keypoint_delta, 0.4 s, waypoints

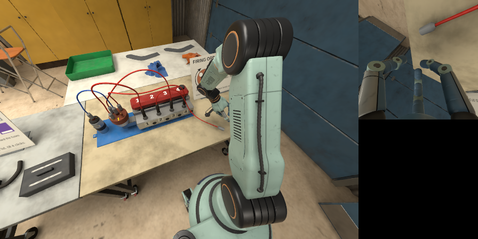R 294 590 442, 63 76 -17, 5 18 98, 26, tips 0 -36 147, 12 6 147, -12 7 147. Base. Head -20 55. Camera 697, 0 82 57, 100 0 0

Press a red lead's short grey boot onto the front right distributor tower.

R542491522432544511456527508t500500500i500500500m500500500
